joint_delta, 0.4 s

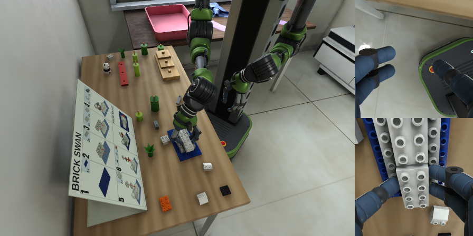R joints -35 29 63 -33 -72 -106, 608 96 799, 3 14 -99, -86 52 4, 31, tips 0 -24 144, 12 23 147, -12 24 146. L joints 0 -21 126 40 -109 65, 347 143 830, 27 -8 -96, -52 -85 -7, 42, tips 0 30 146, 12 -29 147, -12 -29 147. Torso joints 616. Base. Camera 995 326 1464, -53 -38 -76, -61 80 2

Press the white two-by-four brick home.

R502496545504472478512t500494501i500505500m500505500 L500500500500500500501t500500500i500500500m500500500 B500500500
